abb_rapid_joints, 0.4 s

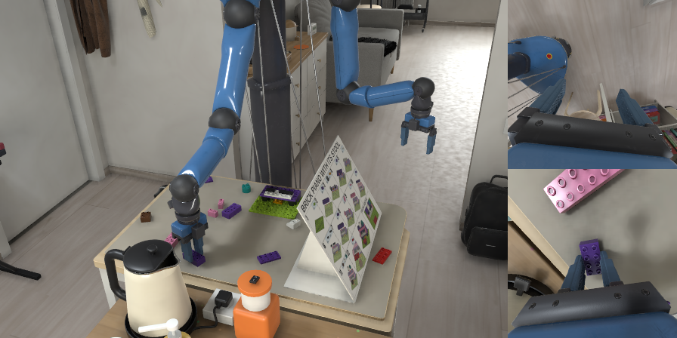R joints 48 32 56 0 -88 -67, 438 -616 35, 0 0 -100, -32 95 0, 30. L joints 15 -2 114 0 -112 -93, 406 301 97, 0 0 -100, 98 20 1, 94. Torso joints 735. Base. Camera 1527 -988 938, -77 41 -49, 50 86 -6
T_ROB_R: MoveAbsJ [48.2,31.6,55.9,-0.2,-87.5,-66.8], vmax, fine, tool0;
T_ROB_R: g_MoveTo 30.4;
T_ROB_L: MoveAbsJ [14.5,-1.5,113.6,-0.2,-111.8,-92.8], vmax, fine, tool0;
T_ROB_L: g_MoveTo 94.0;
Set_torso [734.6];
Set_base [0.0,0.0,0.0];

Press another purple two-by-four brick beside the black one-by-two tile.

T_ROB_R: MoveAbsJ [48.2,31.0,58.0,-0.2,-89.0,-66.9], vmax, fine, tool0;
T_ROB_R: g_MoveTo 0.3;
Set_base [0.0,0.1,0.0];
